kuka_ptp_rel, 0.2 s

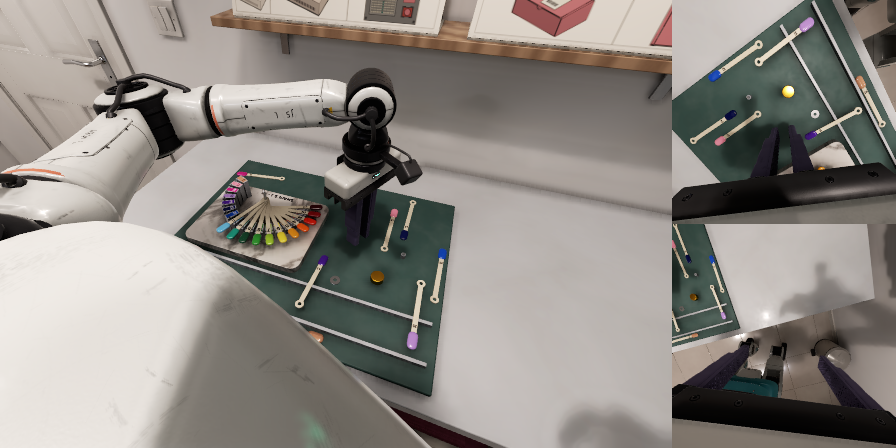R joints 117 42 -79 117 -58 105 -98, 326 -152 301, 0 0 -100, 0 -100 0, 128. L joints 73 59 -73 109 -97 96 -43, 434 286 78, 0 1 -100, -100 3 0, 18. Torso joints 391. Base. Camera 129 55 501, 50 48 -72, 69 -73 0

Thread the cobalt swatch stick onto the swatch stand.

R: PTP_REL {A1 0.15, A2 -0.08, A3 0.07, A4 -0.26, A5 0.15, A6 0.18, A7 -0.07}
L: PTP_REL {A1 3.50, A2 -10.09, A3 -3.69, A4 -4.51, A5 -0.23, A6 -0.22, A7 -18.26}
SET_torso({t1 -1.7})
